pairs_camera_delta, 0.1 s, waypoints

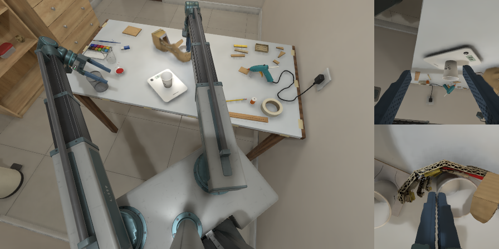R 9 -486 1013, -6 43 90, -88 -45 15, 3. L -412 -250 803, 75 32 59, -10 -81 57, 80. Camera 764, 0 -46 -89

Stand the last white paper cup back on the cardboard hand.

R: position x=+0 y=+0 z=+1 grip=+10 | L: position x=+0 y=+0 z=+0 rotation rx=+0.0 ry=+0.4 rz=-0.2
